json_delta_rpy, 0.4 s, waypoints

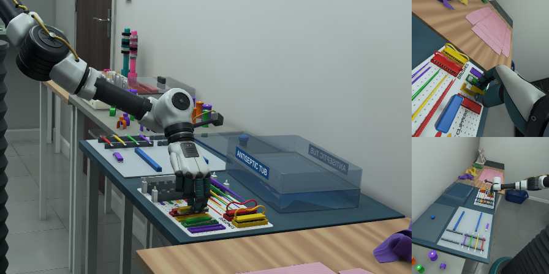R 208 -768 31, 0 1 -100, -34 -94 -1, 10, tips 14 35 124, 24 60 125, 7 60 125, -10 43 56, -22 42 51. Base. Camera -820 -1747 542, 71 66 -24, 69 -72 6

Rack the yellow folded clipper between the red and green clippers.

{"arm": {"position": {"x": 0.4, "y": -1.7, "z": -2.7}, "rotation": {"roll": -0.3, "pitch": -0.2, "yaw": 0.0}, "grip": 0.00, "thumb": {"thumb_x": 1.0, "thumb_y": 6.9, "thumb_z": -2.0}, "index": {"index_x": -0.4, "index_y": -2.7, "index_z": -0.8}, "middle": {"middle_x": -0.2, "middle_y": -3.3, "middle_z": -1.3}, "ring": {"ring_x": 0.0, "ring_y": -0.9, "ring_z": 1.6}, "little": {"little_x": 1.1, "little_y": -1.4, "little_z": 0.8}}, "base": {"forward": -0.2, "left": 0.4, "turn_left": 0.0}}
